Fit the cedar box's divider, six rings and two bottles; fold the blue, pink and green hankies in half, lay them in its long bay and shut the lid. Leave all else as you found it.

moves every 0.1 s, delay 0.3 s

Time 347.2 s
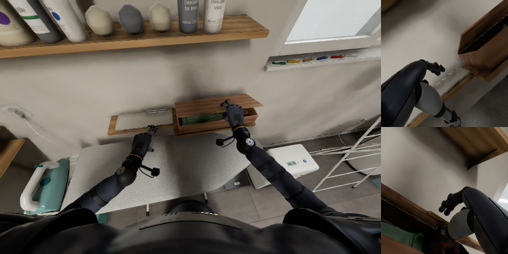C555 R546623361485554583491416553023t515528625i523566625m507566625r490541565l479539559e604622244 L457643331511577563487564424096t515512623i524394624m506394625r490459566l479461560e392614225 E500554

R500507496
R501506497499500500500
R500504498
R500503499
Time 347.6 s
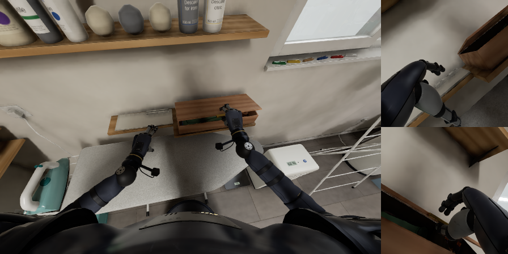C555 R546628359485555582490417554023t515528625i523566625m507566625r490541565l479539559e603623242 L457643331510577563487564424096t515512623i524394624m506394625r490459566l479461560e392614225 E500554

hold
hold
Rt500501499
hold
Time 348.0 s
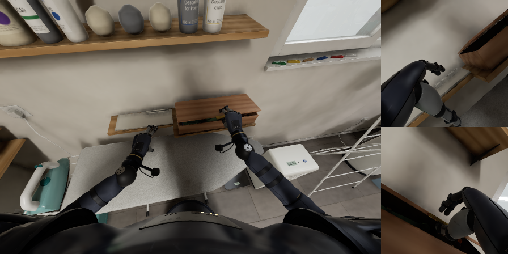C555 R546629359485556582490417555023t515528625i523566625m507566625r490541565l479539559e603623241 L457643331510577563487564424096t515512623i524394624m506394625r490459566l479461560e392614225 E500554

Rt499501499
R500501499
R500503499
R501505498
R501506497t500501500
R500507497
R500508498
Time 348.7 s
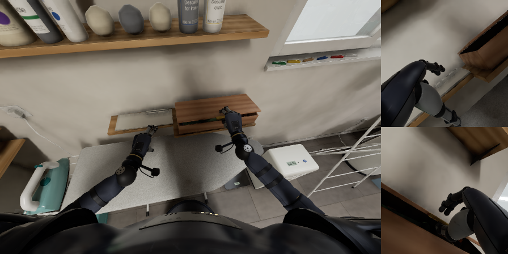C555 R546630358485556582490417555023t515528624i523566625m507566625r490541565l479539559e602624240 L457643331511577563487564424096t515512623i524394624m506394625r490459566l479461560e392614225 E500554

R500509498
R500509499e498501498
R500507499e499500499
R500506499e498501498
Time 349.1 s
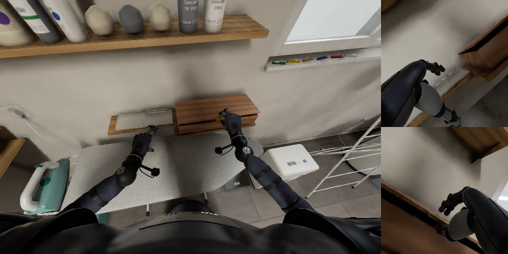C555 R546634357485556582490417555023t515528624i523566625m507566625r490541565l479539559e599625237 L457643331510577563487564424096t515512623i524394624m506394625r490459566l479461560e392614225 E500554

R500506499t500501500e497502498
R500505500e497502498
R500505500
R500505499
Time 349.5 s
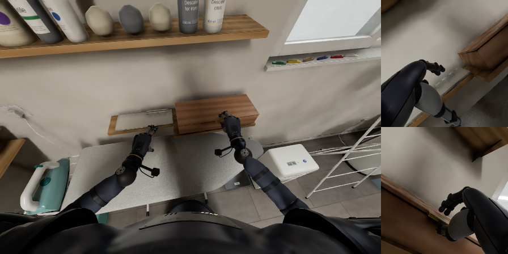C555 R546637357485556582490417555023t515528624i523566625m507566625r490541565l479539559e598626236 L457643331510577563487564424096t515512623i524394624m506394625r490459566l479461560e392614225 E500554

R501504499t500499500
R501503500
R500502500
R499501500
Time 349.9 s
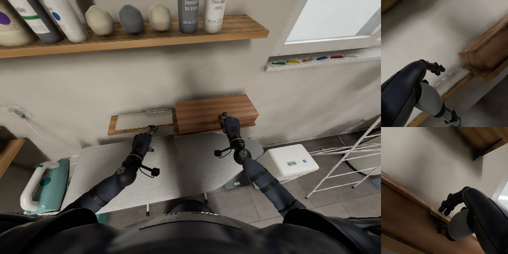C555 R546639357485556582490417555022t515529624i523566625m507566625r490541565l479539559e598626236 L457643331511577563487564424096t515512623i524394624m506394625r490459566l479461560e392614225 E500554

hold
R500501500
hold
Ri501500500m499499500
Rt500496500i501503500m499503500
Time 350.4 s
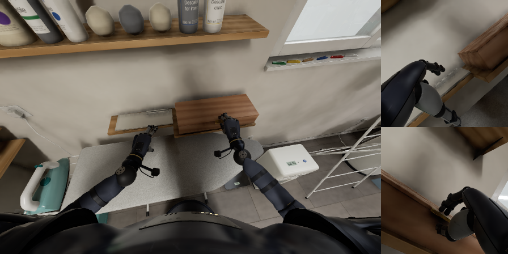C555 R546640357485556582490417555024t515528624i523566625m507566625r490541565l479539559e597627236 L457643331510577563487564424096t515512623i524394624m506394625r490459566l479461560e392614225 E500554

R500500499i500504500
R501499498t500496500i500505500m500505500
R501497496t500496500i500505500m500505500
R501497494t500496500
R502498492499499500500t500494500i500505500m500505500
R503498491i500503500
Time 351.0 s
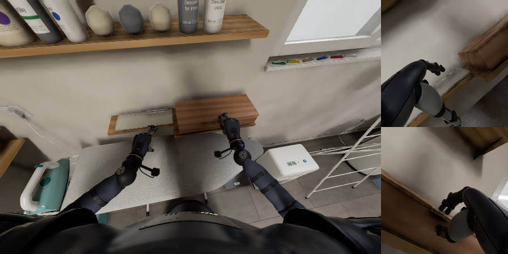C555 R546640356485556582490417555032t515524624i524571625m506571625r490541565l479539559e598626235 L457643331511577563487564424096t515512623i524394624m506394625r490459566l479461560e392614225 E500554

R503499489499499499500t501493500i500506500m501506500
R503499488498500499500t501496500i500503500m500503500
R504499487498499500500t500493500i500507500m500507500
R505500486498498500500t500497500i500503500m500503500
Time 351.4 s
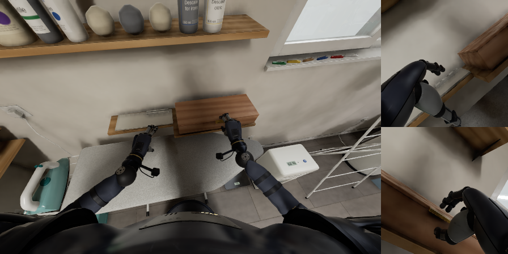C555 R547639353484556581490417555043t514518624i524576625m506576625r490541565l479539559e600625233 L457643331511577563487564424096t515512623i524394624m506394625r490459566l479461560e392614225 E500554

R508501486497498499500t500493500i500507500m500507500
R509502487497498499500t500497500i499503500m500503500
R510503487497497499500t500492500i499508500m500508500
R510503488496497499500t500497500i500503500m500503500
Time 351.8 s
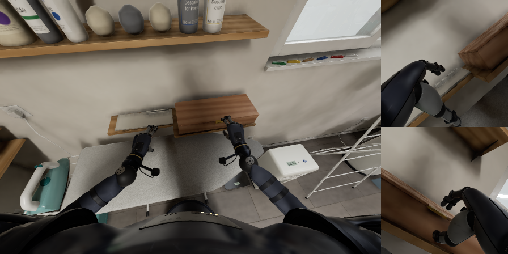C555 R549639346483559579488420558056t515511624i524582625m506582625r490541565l479539559e605621227 L457643331511577563487564424096t515512623i524394624m506394625r490459566l479461560e392614225 E500554

R510503488496497499500t500492500i500508500m500508500
R510503488496497499500t500496500i500503500m500503500e517485495
R510503487496497499500t500491500i500508500m500508500e517484495
R510503487497498499500t500496500i500503500m500504500e515485494
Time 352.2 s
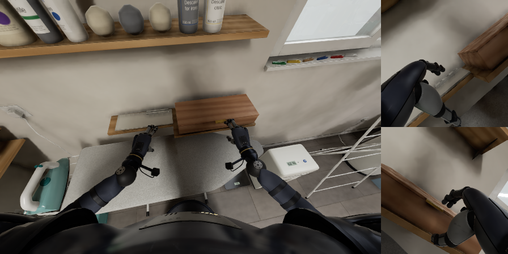C555 R553640341481564575484423562070t515505624i524589626m506589625r490541565l479539559e612616224 L457643331511577563487564424096t515512623i524394624m506394625r490459566l479461560e392614225 E500554

R510503488497498499500t500492500i500506500m500508500e512486493
R510503488496497499500t500496500i500504500m500504500e511486493
R508503489496497499500t500493499i500508499m500508500e510487493
R508503490497498499500t500496499i500504499m500505500e509488494 L500500500
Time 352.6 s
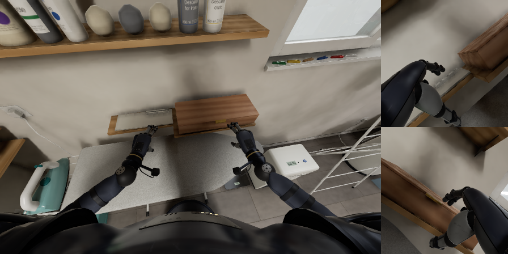C555 R557642335479568570480427565085t515496624i524597626m506597626r490541565l479539559e618609221 L457643331511577563487564424096t515512623i524394624m506394625r490459566l479461560e392614225 E500554

R507503491498498499500t500496499i500504499m500504500
R506502492498498499500
R505502493498498499500
R504501495498499499500
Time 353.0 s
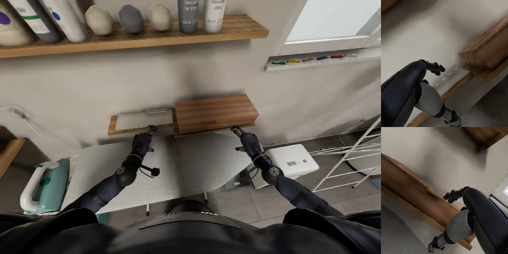C555 R561643331478571566477430568096t515489623i524604625m506605626r490541565l479539559e621605219 L457643331511577563487564424096t515512623i524394624m506394625r490459566l479461560e392614225 E500554

R503501496498499500500
R502501497
hold
R501500500
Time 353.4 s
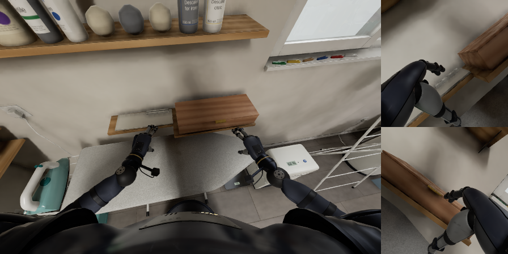C555 R563644327477574563474433569096t515488623i524606624m506606626r490541565l479539559e624601217 L457643331511577563487564424096t515512623i524394624m506394625r490459566l479461560e392614225 E500554

hold
R500500500
hold
hold
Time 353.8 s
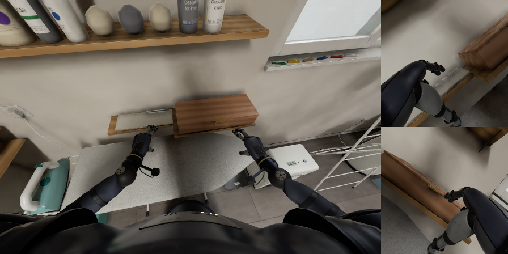C555 R564644327476574563474433570096t515488623i524606624m506606626r490541565l479539559e624601216 L457643331511577563487564424096t515512623i524394624m506394625r490459566l479461560e392614225 E500554

hold
hold
hold
hold
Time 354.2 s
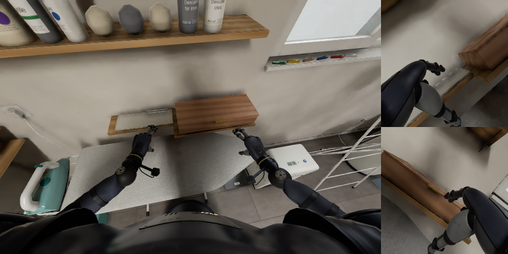C555 R564644327476574563474433570096t515488623i524606624m506606626r490541565l479539559e624601216 L457643331510577563487564424096t515512623i524394624m506394625r490459566l479461560e392614225 E500554

hold
hold
hold
hold
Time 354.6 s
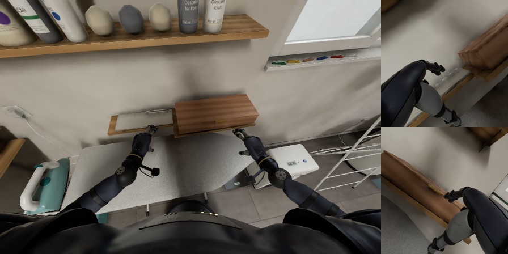C555 R564644327476574563474433570096t515488623i524606624m506606626r490541565l479539559e624601216 L457643331511577563487564424096t515512623i524394624m506394625r490459566l479461560e392614225 E500554

done
